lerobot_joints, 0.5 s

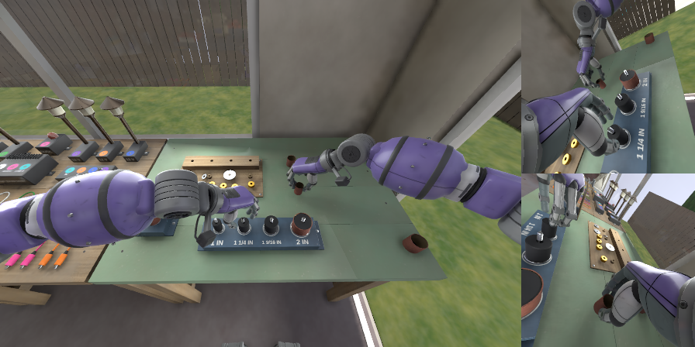R joints 86 50 -81 95 84 -45 -20, 513 -133 61, 0 0 -100, 50 87 0, 22, tips 15 29 124, 23 65 125, 6 66 125, -11 42 56. L joints 78 51 -80 132 44 -59 33, 376 49 92, 1 0 -100, -63 77 -1, 38, tips 15 -21 124, 24 -73 126, 6 -74 125, -10 -42 58. Torso joints 463. Base. Head 0 48. Camera 150 0 528, 67 0 -74, 0 -100 0
{"right_j1.pos": 85.5, "right_j2.pos": 49.9, "right_j3.pos": -80.9, "right_j4.pos": 95.2, "right_j5.pos": 84.1, "right_j6.pos": -44.5, "right_j7.pos": -20.4, "right_grip.pos": 23, "right_thumb_x.pos": 15.2, "right_thumb_y.pos": 28.7, "right_thumb_z.pos": 123.7, "right_index_x.pos": 23.4, "right_index_y.pos": 65.1, "right_index_z.pos": 124.9, "right_middle_x.pos": 6.1, "right_middle_y.pos": 66.1, "right_middle_z.pos": 124.5, "right_ring_x.pos": -10.5, "right_ring_y.pos": 42.1, "right_ring_z.pos": 56.2, "left_j1.pos": 78.4, "left_j2.pos": 51.2, "left_j3.pos": -80.1, "left_j4.pos": 131.9, "left_j5.pos": 43.9, "left_j6.pos": -58.8, "left_j7.pos": 33.1, "left_grip.pos": 40, "left_thumb_x.pos": 14.8, "left_thumb_y.pos": -20.6, "left_thumb_z.pos": 124.3, "left_index_x.pos": 24.0, "left_index_y.pos": -73.5, "left_index_z.pos": 125.5, "left_middle_x.pos": 6.3, "left_middle_y.pos": -74.0, "left_middle_z.pos": 124.9, "left_ring_x.pos": -10.2, "left_ring_y.pos": -42.0, "left_ring_z.pos": 58.2, "t1.pos": 462.8, "forward.pos": 0.0, "left.pos": 0.0, "turn_left.pos": 0.0, "pan.pos": -0.1, "tilt.pos": 48.0}

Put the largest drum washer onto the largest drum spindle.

{"right_j1.pos": 88.3, "right_j2.pos": 47.4, "right_j3.pos": -82.8, "right_j4.pos": 105.8, "right_j5.pos": 73.1, "right_j6.pos": -47.0, "right_j7.pos": -2.4, "right_grip.pos": 7, "right_thumb_x.pos": 15.9, "right_thumb_y.pos": 38.7, "right_thumb_z.pos": 121.1, "right_index_x.pos": 22.7, "right_index_y.pos": 59.6, "right_index_z.pos": 123.4, "right_middle_x.pos": 6.0, "right_middle_y.pos": 61.6, "right_middle_z.pos": 123.0, "right_ring_x.pos": -10.6, "right_ring_y.pos": 42.1, "right_ring_z.pos": 56.1, "left_j1.pos": 83.9, "left_j2.pos": 51.5, "left_j3.pos": -78.3, "left_j4.pos": 123.6, "left_j5.pos": 58.1, "left_j6.pos": -55.0, "left_j7.pos": 19.3, "left_grip.pos": 58, "left_thumb_x.pos": 14.7, "left_thumb_y.pos": -11.7, "left_thumb_z.pos": 124.3, "left_index_x.pos": 24.0, "left_index_y.pos": -82.0, "left_index_z.pos": 125.6, "left_middle_x.pos": 6.3, "left_middle_y.pos": -82.4, "left_middle_z.pos": 124.9, "left_ring_x.pos": -10.2, "left_ring_y.pos": -40.7, "left_ring_z.pos": 65.1, "t1.pos": 462.6, "forward.pos": -0.2, "left.pos": 0.2, "turn_left.pos": 0.0, "pan.pos": 0.0, "tilt.pos": 47.9}
